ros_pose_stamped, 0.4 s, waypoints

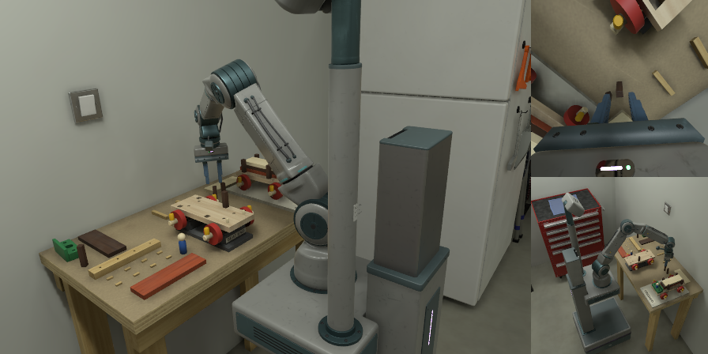R 585 -131 88, 0 0 -100, 63 78 0, 32. Base. Camera -415 743 575, 62 -71 -35, -76 -64 -5
pose: {position: {x: 0.5848, y: -0.1310, z: 0.0878}, orientation: {x: -0.334, y: -0.943, z: 0.000, w: 0.000}}
gripper: {position: 0.0317}
base: {forward: 0.0000, left: 0.0000, turn_left: 0.000}

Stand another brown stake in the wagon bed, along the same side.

pose: {position: {x: 0.5845, y: -0.1308, z: 0.0491}, orientation: {x: -0.338, y: -0.941, z: 0.000, w: 0.001}}
